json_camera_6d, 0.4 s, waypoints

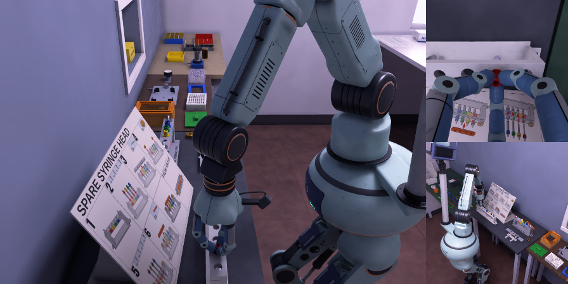R 10 214 742, -1 87 49, -48 43 -77, 6, tips 0 -12 146, 9 6 146, -10 5 146. Base. Camera 1452, 1 -87 -49
{"arm": {"position": [0.010, 0.214, 0.742], "rotation": [0.879, 0.245, -0.410, -0.478, 0.429, -0.767], "gripper": 0.006, "thumb": [0.000, -0.012, 0.146], "index": [0.009, 0.006, 0.146], "middle": [-0.010, 0.005, 0.146]}, "base": [0.000, 0.000, 0.000]}

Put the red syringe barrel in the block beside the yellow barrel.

{"arm": {"position": [0.015, 0.131, 0.707], "rotation": [0.878, 0.256, -0.404, -0.477, 0.393, -0.787], "gripper": 0.000, "thumb": [0.000, -0.004, 0.142], "index": [-0.001, -0.001, 0.140], "middle": [0.001, 0.000, 0.140]}, "base": [0.000, 0.000, 0.000]}
